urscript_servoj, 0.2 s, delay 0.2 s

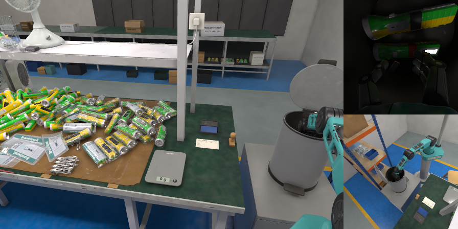R joints 57 80 52 -1 53 61, 360 -512 100, -4 9 -100, -45 -89 -6, 50, tips 0 -33 122, 19 32 123, 0 32 123, -19 32 123. Camera 49 505 921, 70 -48 -52, -57 -82 -1
servoj([0.9914, 1.4031, 0.9146, -0.0203, 0.9190, 1.0597])
rq_move(134)
set_thumb([0.000, -0.033, 0.122])
set_index([0.019, 0.032, 0.123])
set_middle([0.000, 0.032, 0.123])
set_ring([-0.019, 0.032, 0.123])

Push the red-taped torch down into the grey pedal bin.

servoj([0.9916, 1.4618, 0.8557, -0.0208, 0.9061, 1.0554])
rq_move(135)
